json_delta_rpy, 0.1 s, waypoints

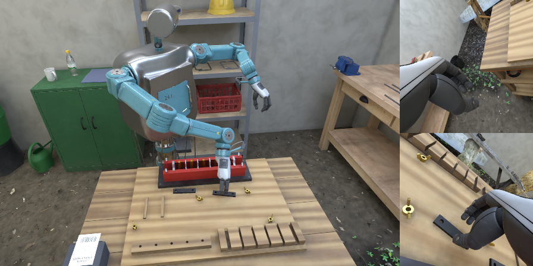R 546 -134 913, 0 0 -100, 56 -83 0, 34, tips 15 22 125, 21 71 126, 4 71 125. L 421 331 1057, 0 0 -100, -100 0 0, 23, tips 15 -28 124, 22 -66 125, 5 -66 125. Base. Camera 1002 -763 1716, -57 60 -56, 74 67 -3

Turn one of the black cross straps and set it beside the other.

{"right": {"position": {"x": 0.3, "y": 0.4, "z": 3.1}, "rotation": {"roll": -0.2, "pitch": -0.5, "yaw": 0.0}, "grip": 0.36, "thumb": {"thumb_x": 0.2, "thumb_y": 0.3, "thumb_z": 0.0}, "index": {"index_x": 0.0, "index_y": -0.8, "index_z": 0.0}, "middle": {"middle_x": 0.1, "middle_y": -0.9, "middle_z": -0.1}}, "left": {"position": {"x": 0.2, "y": 0.1, "z": -0.3}, "rotation": {"roll": -0.4, "pitch": -0.1, "yaw": -0.1}, "grip": 0.25, "thumb": {"thumb_x": 0.1, "thumb_y": 0.1, "thumb_z": 0.0}, "index": {"index_x": 0.0, "index_y": 0.3, "index_z": 0.0}, "middle": {"middle_x": 0.0, "middle_y": -0.4, "middle_z": 0.9}}, "base": {"forward": 0.2, "left": 0.2, "turn_left": 0.0}}
